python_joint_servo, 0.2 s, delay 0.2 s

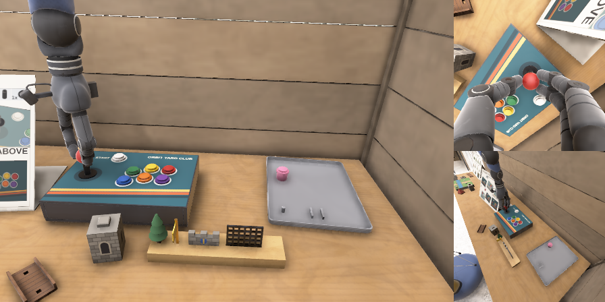R joints 120 14 134 118 34 6 152, 499 -637 117, 0 0 -100, 100 -9 0, 25, tips 0 -24 176, 15 23 178, -15 23 177. Torso joints 796. Base. Camera -149 -472 443, 65 -60 -47, -67 -74 3
arm.servo_j([2.086, 0.242, 2.334, 2.056, 0.586, 0.099, 2.657])
arm.gripper.move(0.025)
arm.move_thumb(0.000, -0.024, 0.176)
arm.move_index(0.015, 0.023, 0.178)
arm.move_middle(-0.015, 0.023, 0.177)
torso.move(0.796)
base.move(0.000, 0.000, 0.000)

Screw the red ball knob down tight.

arm.servo_j([2.090, 0.246, 2.340, 2.056, 0.578, 0.101, 2.716])
arm.gripper.move(0.032)
arm.move_thumb(0.000, -0.027, 0.176)
arm.move_index(0.015, 0.027, 0.178)
arm.move_middle(-0.015, 0.026, 0.177)
